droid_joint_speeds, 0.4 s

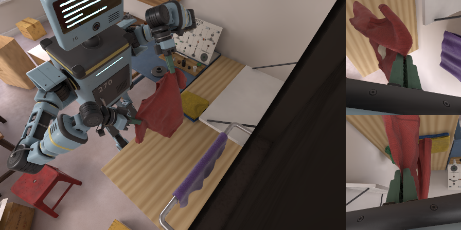R joints 94 56 -57 125 -86 68 -15, 435 -132 1166, 31 63 -71, -95 20 -23, 2. L joints 126 31 -66 105 -88 98 -42, 458 91 1310, 46 -23 -86, 76 -41 51, 3. Torso joints 481. Base. Camera 862 -385 1854, -38 44 -81, 79 61 -4

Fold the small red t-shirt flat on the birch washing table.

[0.42, -0.02, 0.01, -0.12, 0.02, 0.57, -0.03, 1.00, -0.03, -0.04, -0.04, 0.10, -0.09, -0.05, 0.69, 0.99, 0.001, 0.000, 0.000, 0.000]
